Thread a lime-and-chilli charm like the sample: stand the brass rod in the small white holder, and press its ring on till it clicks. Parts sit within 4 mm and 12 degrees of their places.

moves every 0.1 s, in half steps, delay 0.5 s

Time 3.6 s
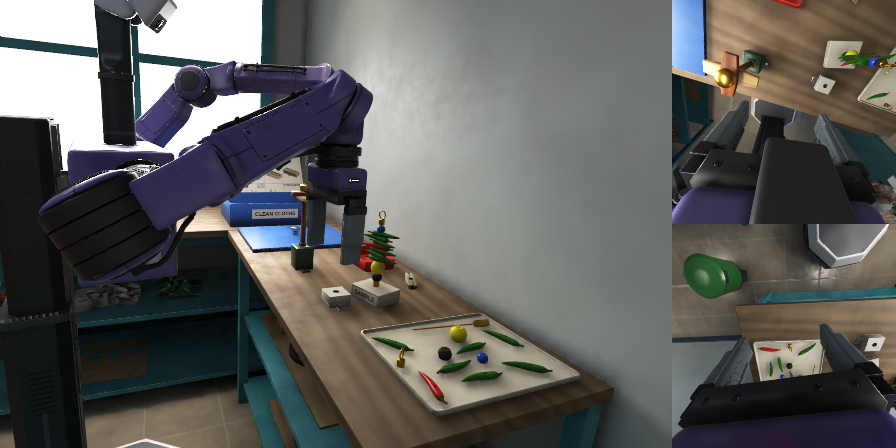C513 R501547399500600500449500586094e446526346 L491527524500600500551500414094e408479530

hold
R500496500 L500496500
R500484500e500484500 L500484500e500484500
R500468500e500468500 L500468500e500468500
R500448500e500450500 L500448500e500452500
R498432499e502440501 L499434502e501444498
R497428501e504436501 L499430502e501442498
R499432502e502438501 L500434500e500440500
R500438500e502438501 L498436499e500440500
R500442500e500440500 L500440500e500440500
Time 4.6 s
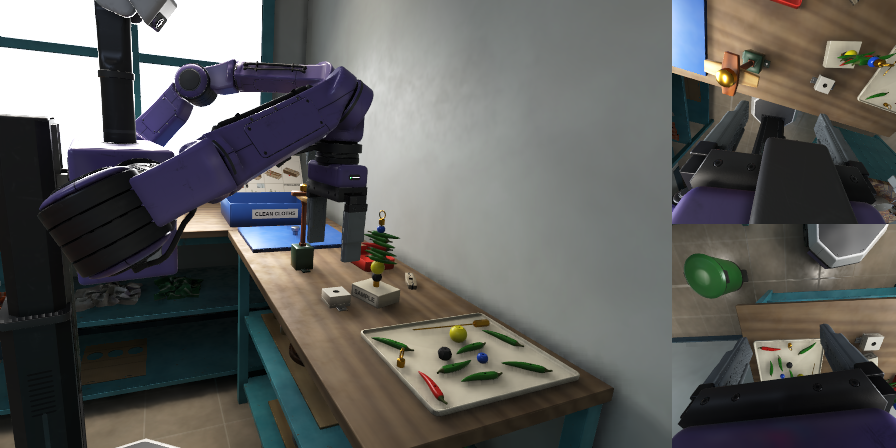C513 R501544399500600500449500586094e446522346 L492524524500600500551500414094e408476529

R500442500e500440500 L500440500e500440500
R500440500e500440500 L500442500e500440500
R500440500e500440500 L500440500e500440500
R500444500e498442499 L500446500e499440502
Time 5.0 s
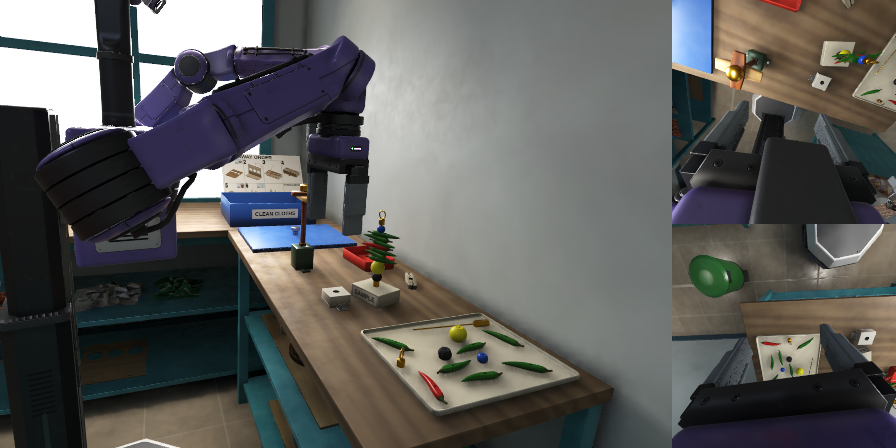C513 R501533399500600500449500586094e446513346 L491514524500600500551500414094e408467529

R499456502e496450499 L500458500e497442501
hold
L497488501
hold
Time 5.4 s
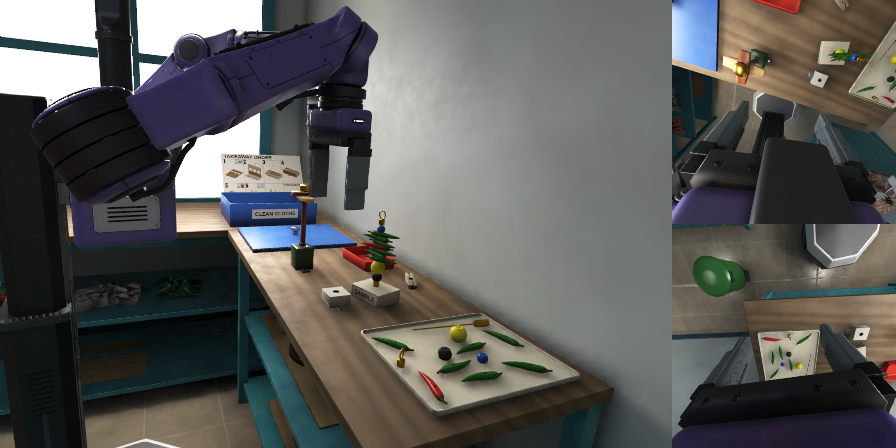C513 R501523399500600500449500586094e446504346 L492503524500600500551500414094e408457529

hold
hold
L500498500
B500500502
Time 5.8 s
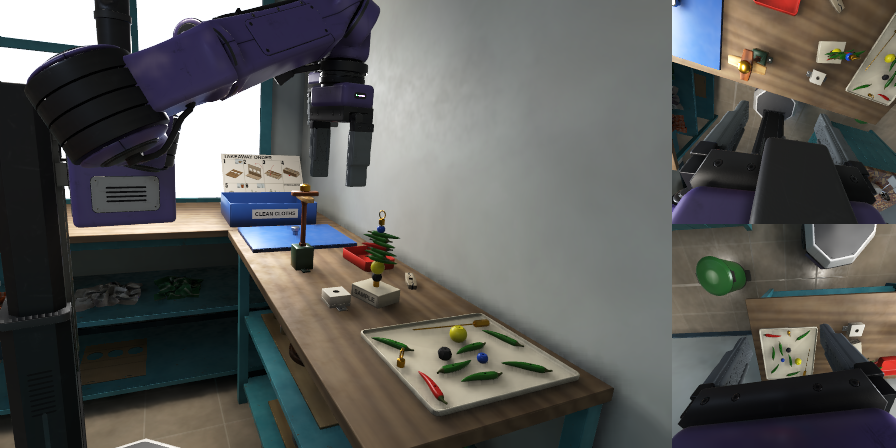C513 R501518399500600500449500586094e446498346 L491498524500600500551500414094e408450529

B500500507
B500500515
B500500524
L499500504 B500500533
B500500540
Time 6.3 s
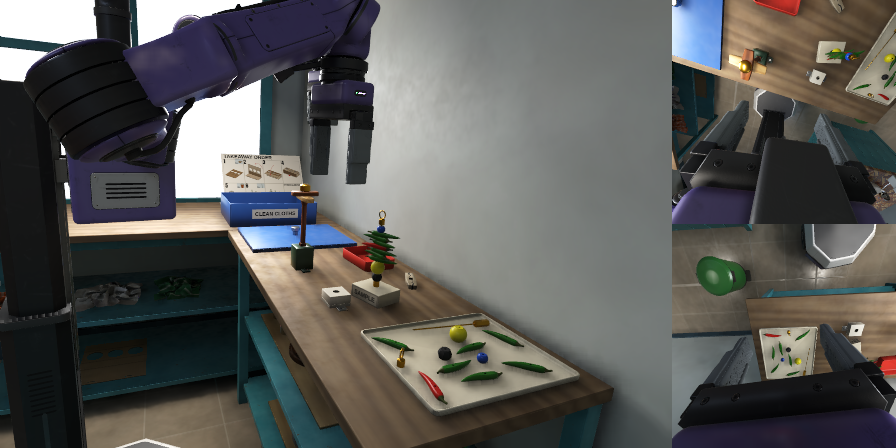C513 R501518399500600500449500586094e446497346 L491498524500600500551500414094e408450529

B500500547
R501500503 L499500504 B500500553
B500500560
B500500565
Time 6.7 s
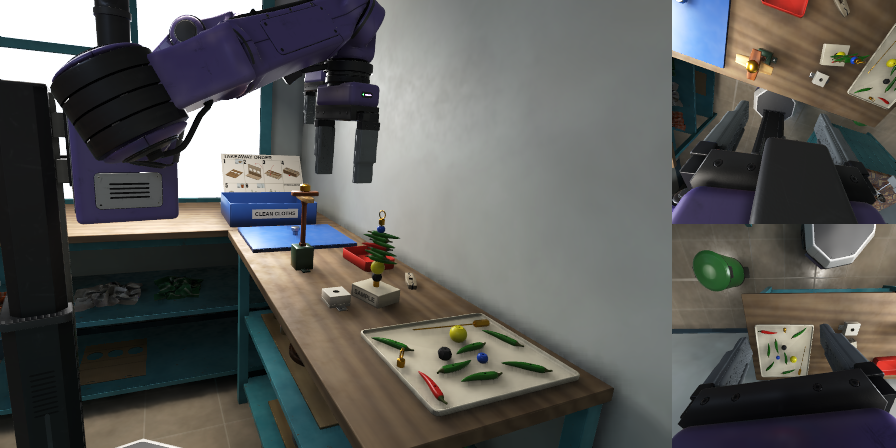C513 R505518408500600500443500582094e453497350 L486498532500600500557500418094e404450531

B500500571
L497500501 B500500576
R497498501 B500500580
B500500583
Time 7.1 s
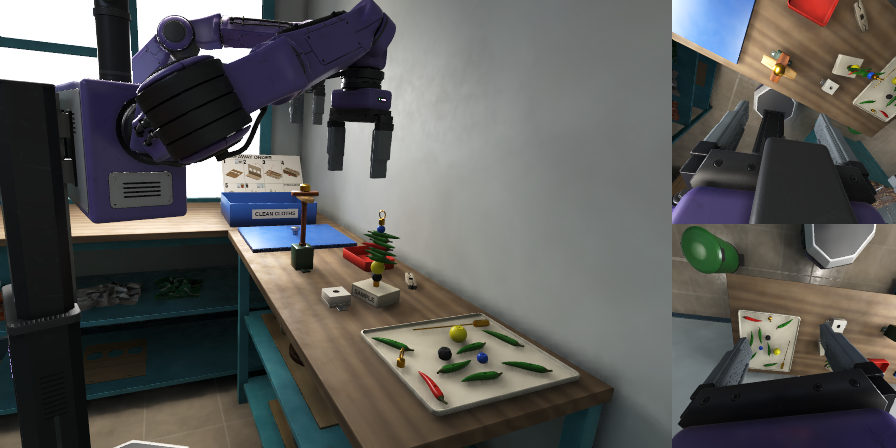C513 R511518426500600500432500574094e468497363 L476498546500600500567500426094e393450534

R497498501 B500500586
B500500588
L497498501 B500500590
B500500590
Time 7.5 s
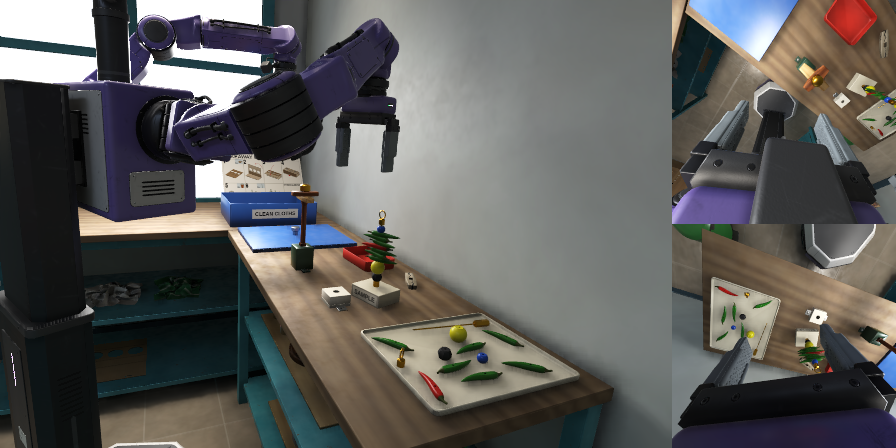C513 R515518454500600500419500558094e486497384 L455498565500600500581500442094e377450536

B500500591
L498500499 B500500589
B500500588
B500500585
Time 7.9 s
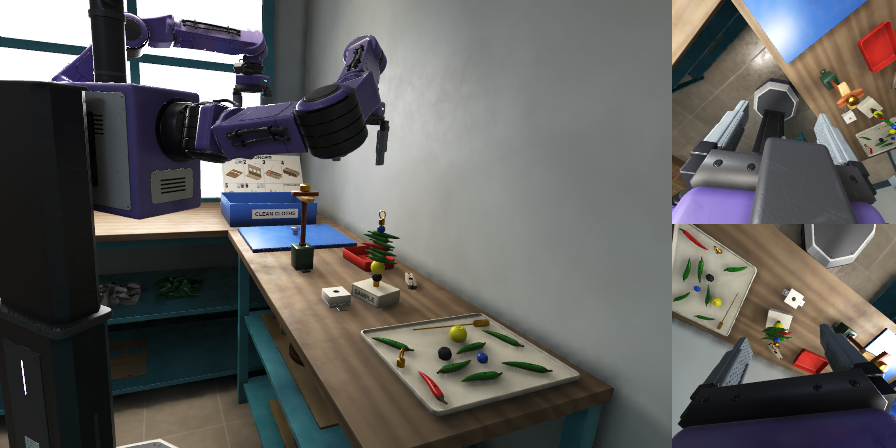C513 R511518492500600500406500533094e501497412 L423498582500600500594500466094e358450533

B500500583
B500500579
B500500574
B500500569
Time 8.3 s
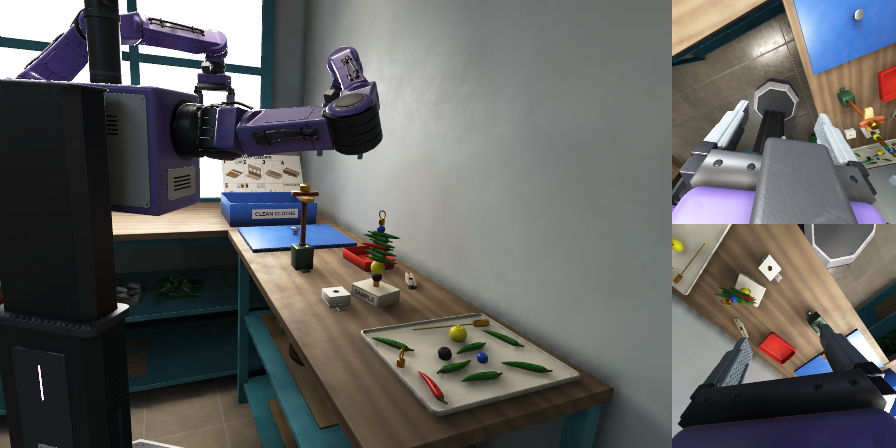C513 R498518524500600500400500509094e509497445 L391498589500600500600500491094e340450526

B500500563
B500500558
L503498499 B500500551
B500500544
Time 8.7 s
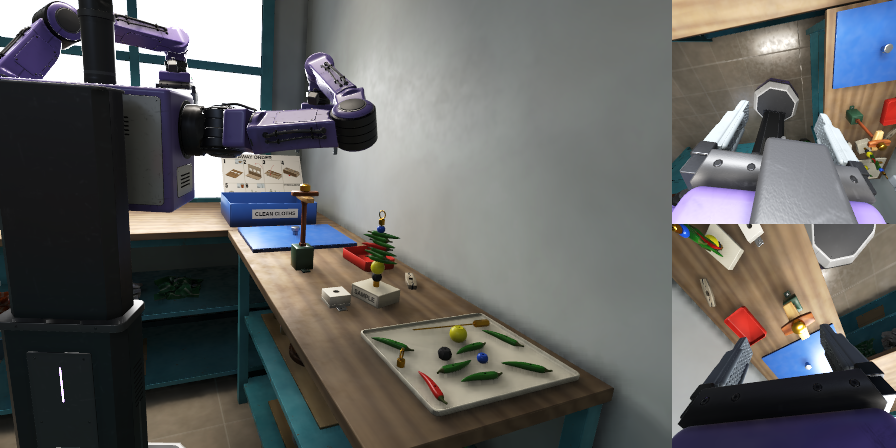C513 R481518549500600500401500487094e509497474 L363498589500600500599500513094e326450516

R503500499 B500500536
B500500529
L502500501 B500500521
B500500513
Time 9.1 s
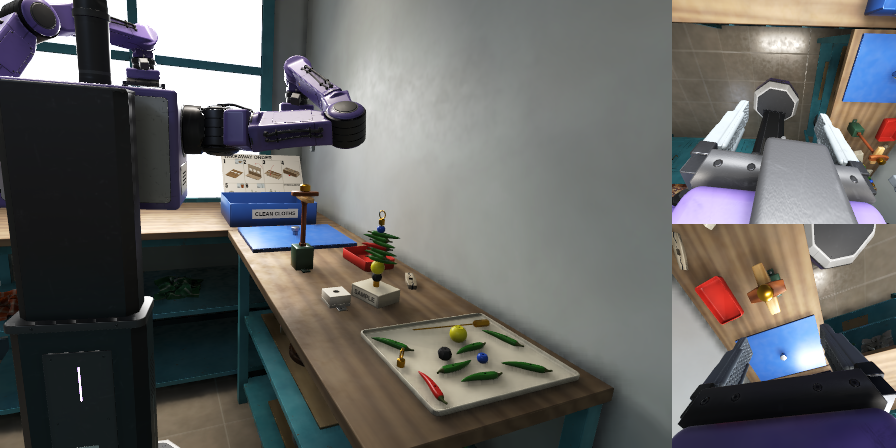C513 R467518563500600500404500473094e505497496 L344498586500600500596500527094e317450506

R503500499 L502500501 B499500505
B492500501
L503500499 B479500499
R502498494 B463500499
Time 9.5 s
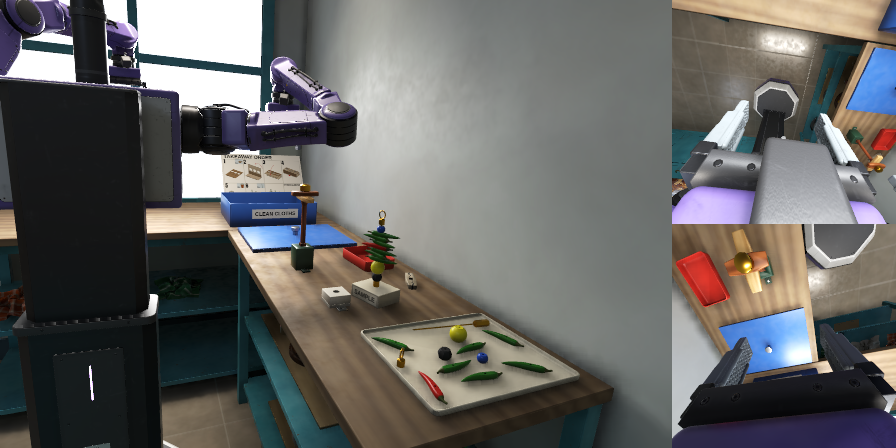C513 R458518570500600500406500465094e501497507 L334498582500600500594500535094e314450501

B450500499
B441500499
B437500499
B436500499
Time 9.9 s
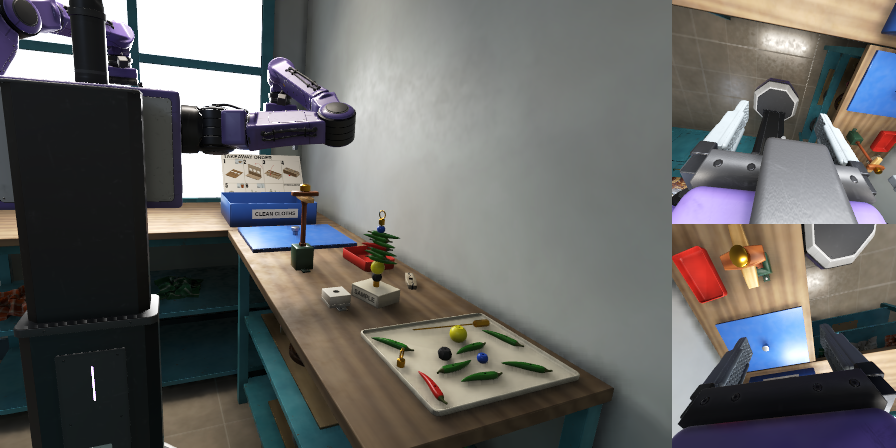C513 R458519569500600499407500464094e502497505 L333499580500600500593500536094e315450497

B438500499
B444500499
B454500500
B468500500
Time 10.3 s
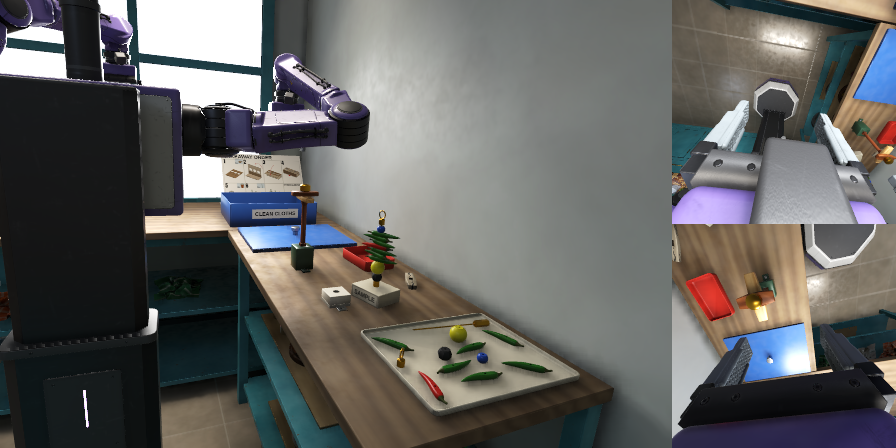C513 R468518543500600500407500464094e510497483 L344498554500600500593500536094e323450477

B483500500
B495500497
B500500490
R498502506 B501500480
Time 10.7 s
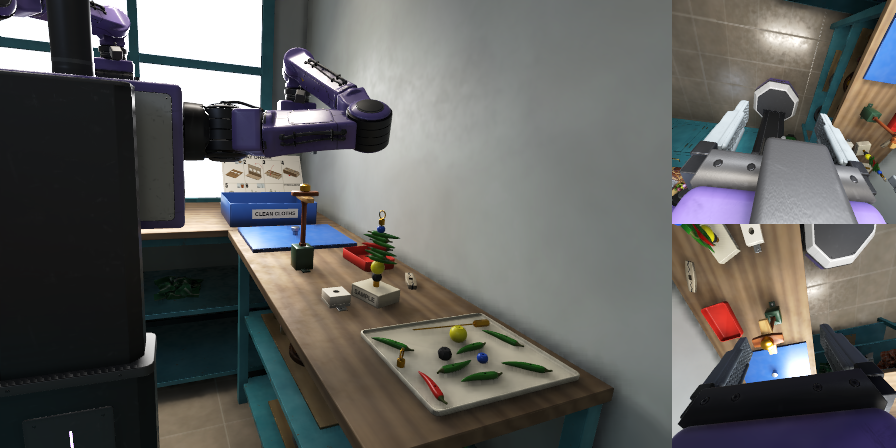C513 R476518523500600501407500464094e518497462 L352497534500600501593500536094e331450455

B500500469
R505498491 L506494494 B500500459
R504498493 L506496496 B500500449
L504500501 B500500441
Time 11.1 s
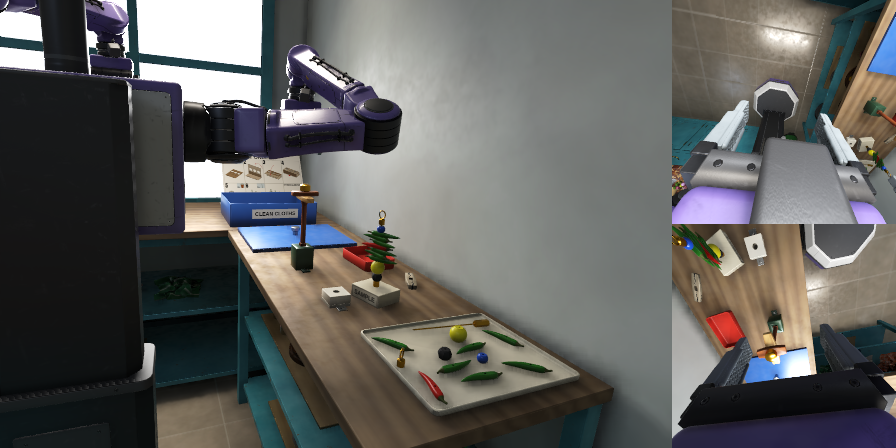C513 R478518521500600500406500466094e520497457 L354498534500600500594500534094e333450452

B500500434
R500500500 B500500428
B500500423
R502500494 B500500418
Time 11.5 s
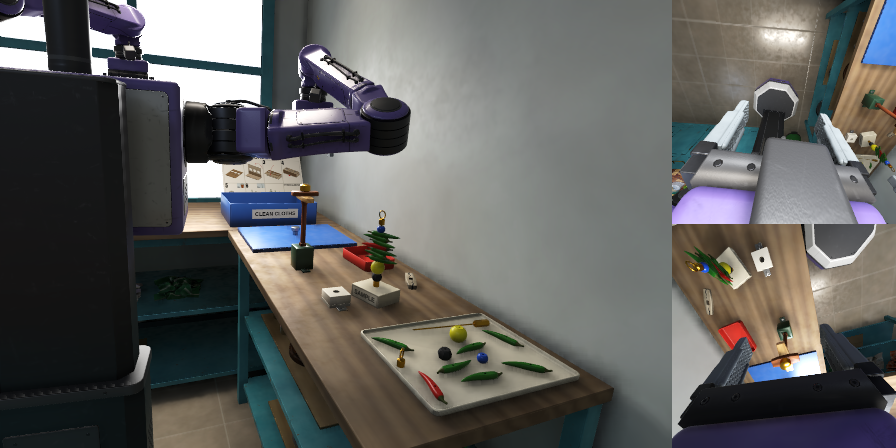C513 R492518509500600500403500477094e524497443 L370498537500600500597500522094e338450459

R501500496 B500500415
L500500500 B500500413
B500500413
B500500414
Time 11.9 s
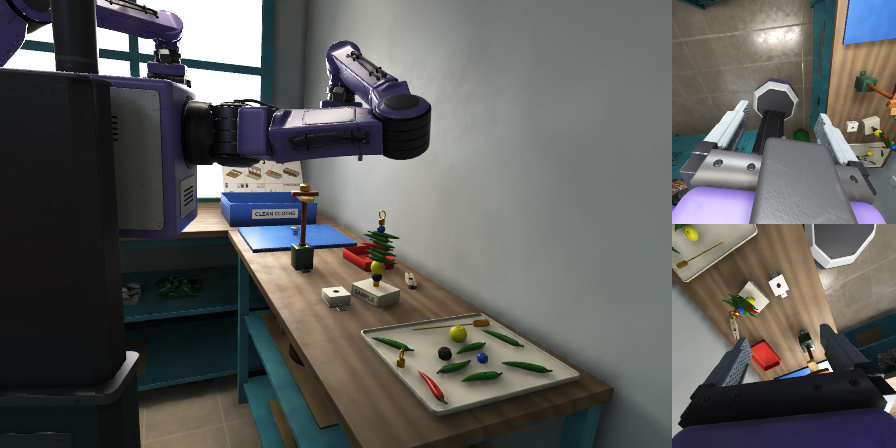C513 R510518488500600500400500498094e528497417 L397498541500600500600500502094e349450469

B500500417
B500500420
B500500425
B500500431
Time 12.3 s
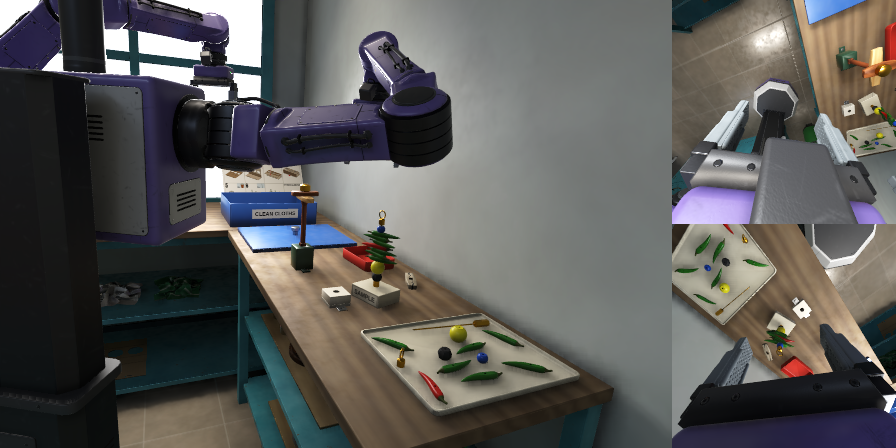C513 R524518462500600500402500519094e526497385 L424498538500600500598500481094e365450479

B500500438
R499498502 B500500446
L497500501 B500500455
B500500465
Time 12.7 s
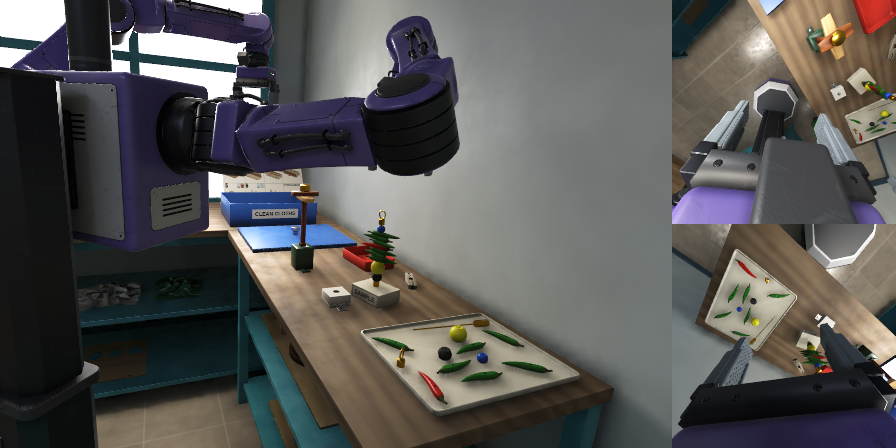C513 R533518428500600500410500543094e517497356 L456498527500600500590500457094e381450485

R499500504 L497500503 B500500475
B500500485
R498500506 L497500503
L497500503
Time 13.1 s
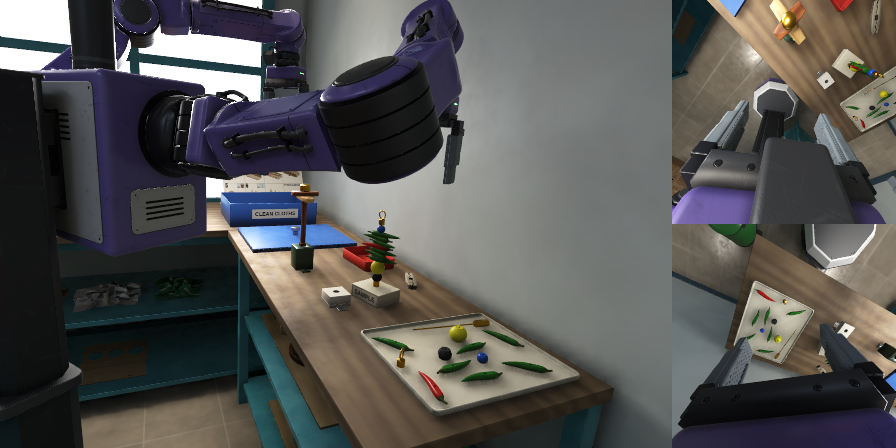C513 R534518410500600500416500555094e507497338 L471498518500600500584500445094e393450486

hold
hold
hold
hold
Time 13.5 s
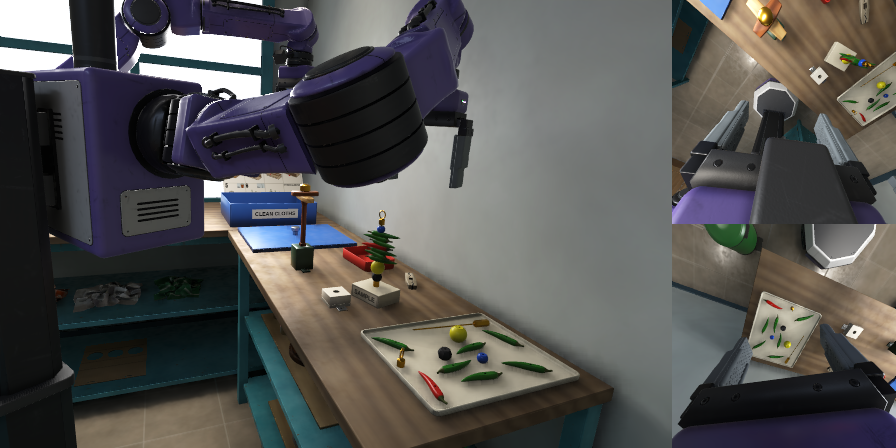C513 R534518403500600500419500559094e504497333 L476498514500600500581500441094e397450486

R513504513 L475500519
R526514530500498500500 L449500540
R547538554497486501500 L424500556
R562564574492470504500 L415500564
R569582583487448506500 L412500567
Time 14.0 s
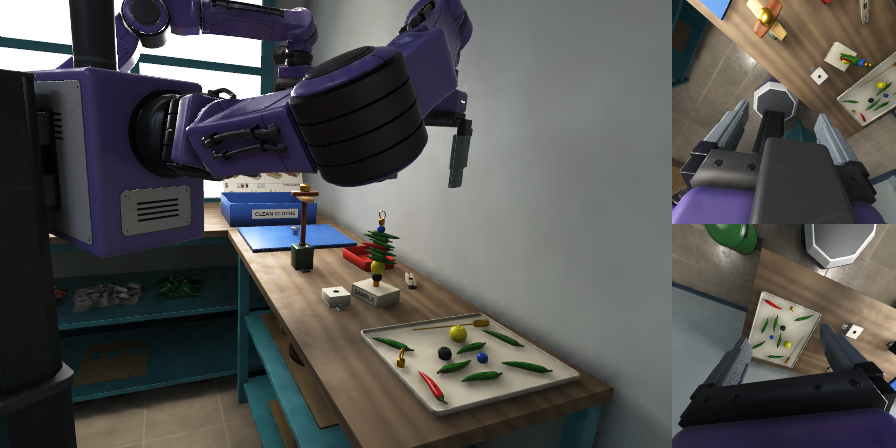C513 R534518404500600500419500559094e504497333 L475498514500600500581500441094e396450486

R572588581483428507500 L417500563
R567588576479410506500 L438500546
R562582567475400504500
R557580564472394501500
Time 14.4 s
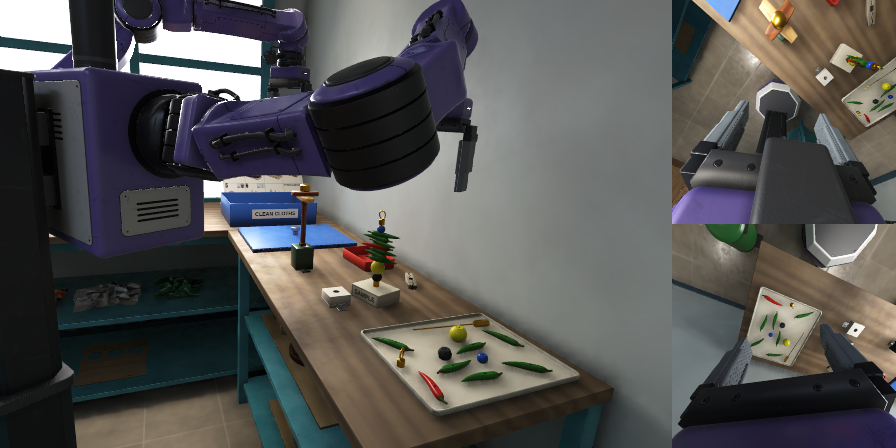C513 R539522410499600499416500554094e510499339 L466498521501600500581500441094e389446489

R555578561472392497500
R557578562473390493500
R555578561474390489460
R555578561475390485460
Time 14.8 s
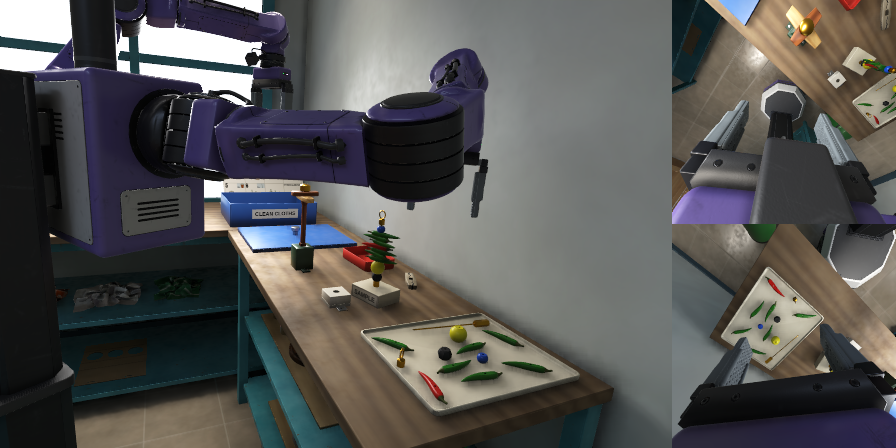C513 R550537423499599486400500510094e521504353 L455498529501600500581499441094e380444491

R553578560477390482460
R555578561480390478461
R555578561482390477500
R555578561486390474500
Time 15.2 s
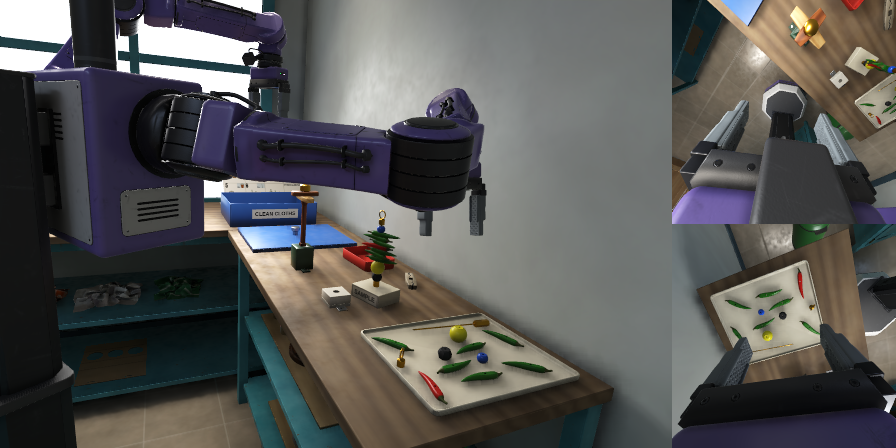C513 R558547431510597476408500461080e526509366 L455498529500600500581500441094e380444491

R555580561489390471500
R557582564493392470500
R558588566497396472500
R563598570500410475500
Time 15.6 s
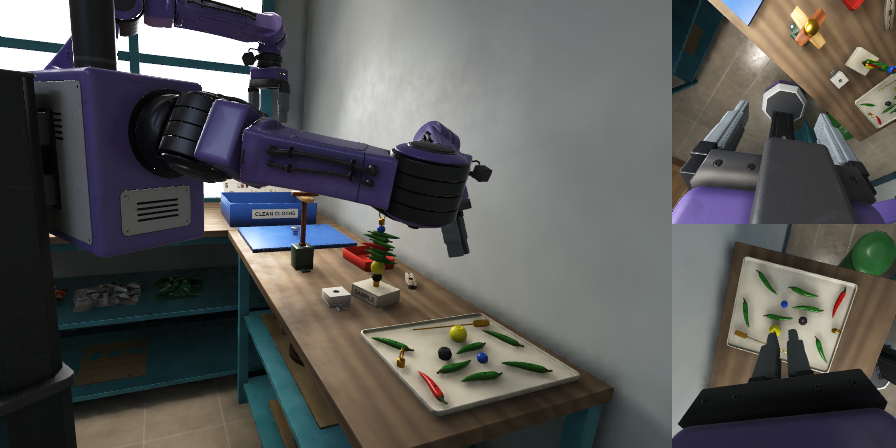C513 R567561441535591479449500414015e527516372 L455498529500600500581500441094e380444491

R564608573503426480500
R555604563503450484500e496544530
R543590548503470491500e497542535
R524560529e497532527
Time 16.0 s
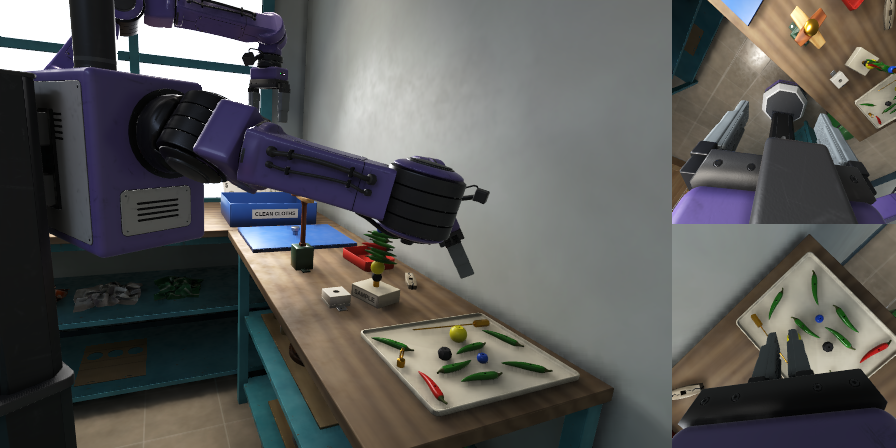C513 R575574451554584500501500400015e526520370 L455498529500600500581500441094e380444491

R512532515
hold
hold
hold
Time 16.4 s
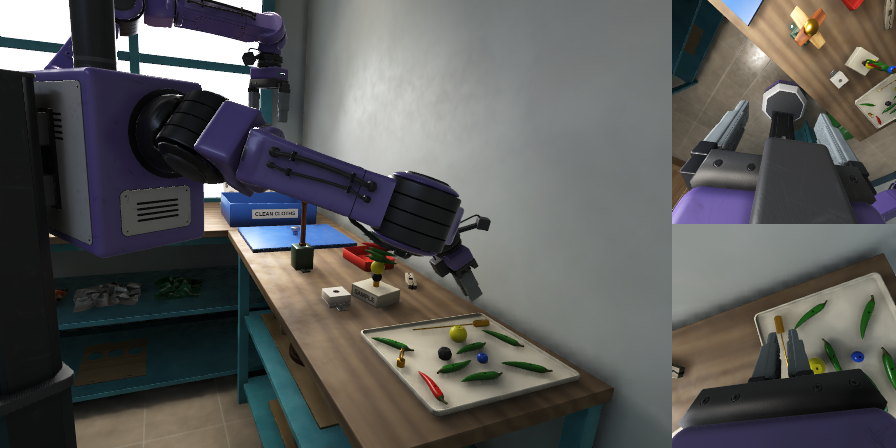C513 R584589460557580516527500404015e525526373 L455498529500600500581500441094e380444491

hold
R498522499
R497544497
R497558497
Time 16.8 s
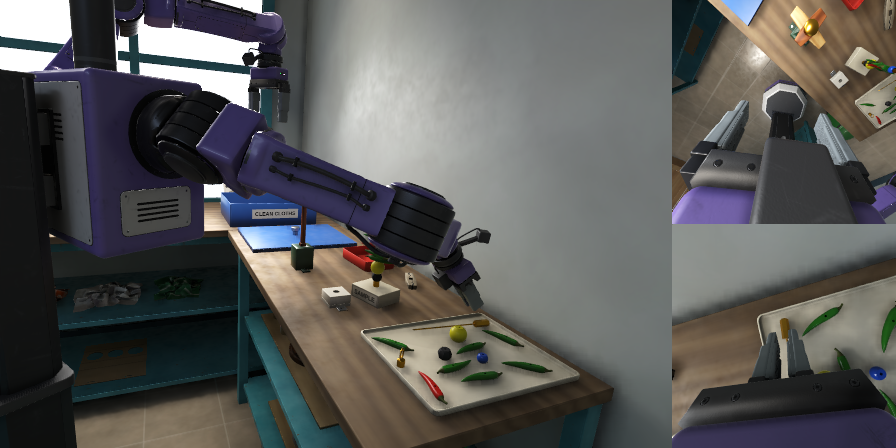C513 R584592462558580518529500404015e525528375 L455498529500600500581500441094e380444491

R499556497
R499542497
R498528499
R498516499
hold
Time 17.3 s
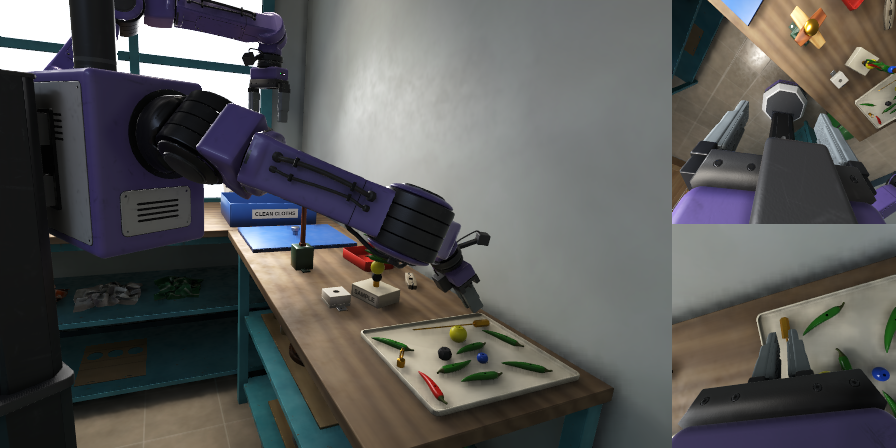C513 R584596461558580518529500404015e525529376 L455498529500600500581500441094e380444491

hold
hold
R500500500500498500485
hold
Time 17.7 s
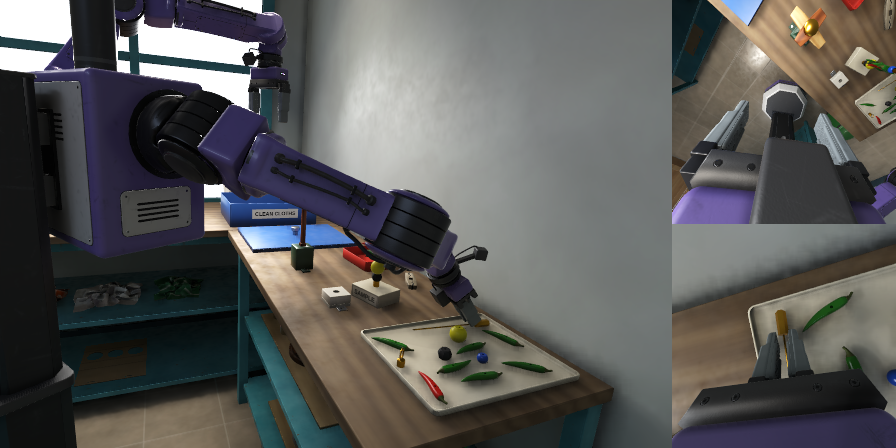C513 R584602461558580518529500404015e524531377 L455498529500600500581500441094e380444491

hold
hold
hold
hold
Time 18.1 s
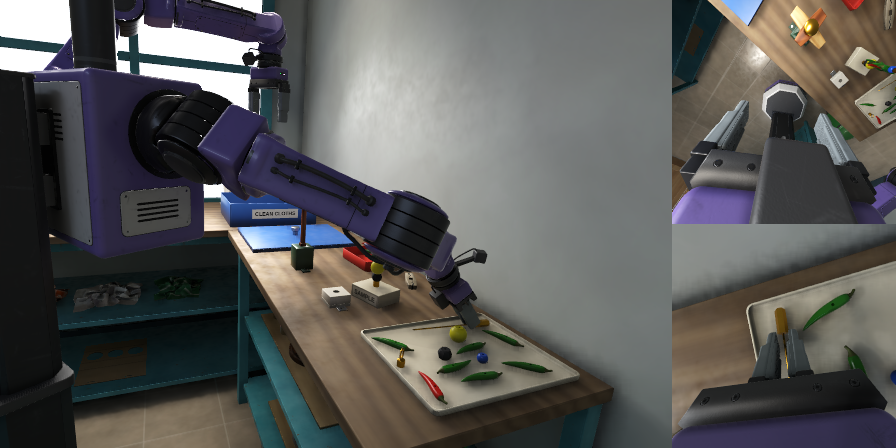C513 R584603461558580518529500404002e524531377 L455498529500600500581500441094e380444491

R496480501
R485462499497502501500e499494489
R455446502498506506500
R422442507495514513500
R397446509494530530500
R387452514493544546500
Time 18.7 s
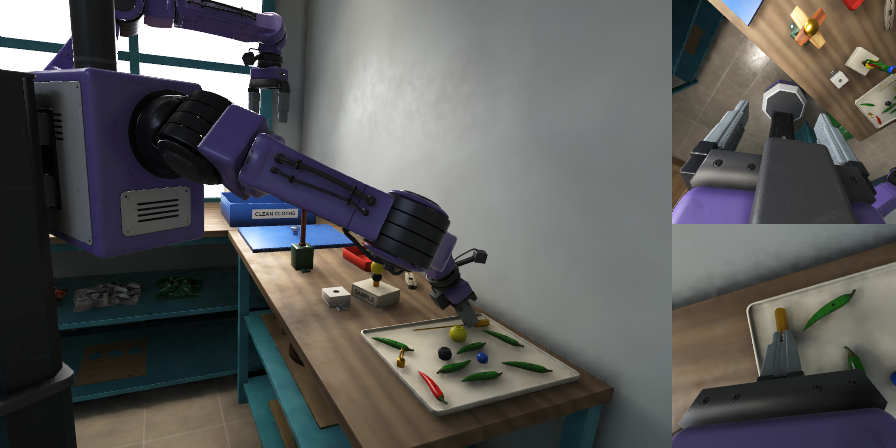C513 R584602461557580518530500404002e524531377 L455498529500600500581500441094e380444491

R387460516493556563500
R392466520496564573500e507504561
R395470523503568577500e505504554
R399472525510570577500e504502539
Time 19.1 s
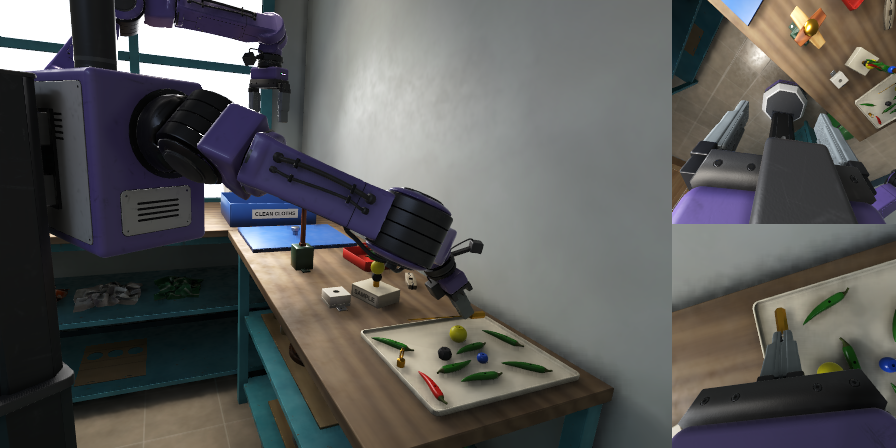C513 R575594462554583514524500403002e525528375 L455498529500600500581500441094e380444491

R400472527518570578500e502498518
R401472530525572576500
R400474534532572574500e502484469
R402474534537572570500
